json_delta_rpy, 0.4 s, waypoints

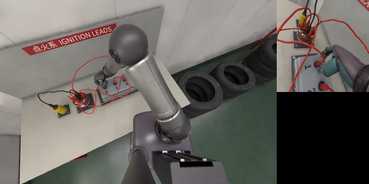R 397 414 152, -3 1 -100, 28 96 0, 41, tips 15 20 124, 24 75 125, 6 76 125, -10 40 65, -22 39 57. Base. Camera 3 156 836, 43 -1 -90, -2 -100 0

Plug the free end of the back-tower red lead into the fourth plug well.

{"arm": {"position": {"x": 3.3, "y": -2.2, "z": 22.6}, "rotation": {"roll": -0.2, "pitch": -0.2, "yaw": 0.0}, "grip": 0.42, "thumb": {"thumb_x": 0.1, "thumb_y": -1.3, "thumb_z": 0.1}, "index": {"index_x": -0.3, "index_y": -1.1, "index_z": -0.3}, "middle": {"middle_x": -0.1, "middle_y": -1.3, "middle_z": 0.0}, "ring": {"ring_x": 0.0, "ring_y": 0.0, "ring_z": 0.9}, "little": {"little_x": 0.1, "little_y": -0.1, "little_z": 2.3}}, "base": {"forward": -0.6, "left": -0.5, "turn_left": 0.0}}
